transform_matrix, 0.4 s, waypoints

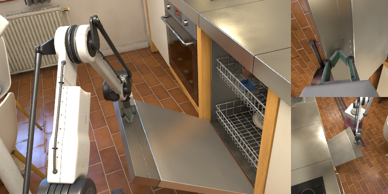R 603 354 520, 1 0 -100, 80 -61 1, 0. Base. Camera -145 -529 1418, 59 59 -56, 64 -76 -12
matrix: 0.605 0.796 0.006 0.603 0.796 -0.605 -0.002 0.354 0.002 0.006 -1.000 0.520; gripper: 0.000
base: 0.000 0.000 0.000

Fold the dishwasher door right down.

matrix: 0.606 0.795 0.017 0.554 0.795 -0.606 -0.010 0.390 0.002 0.020 -1.000 0.412
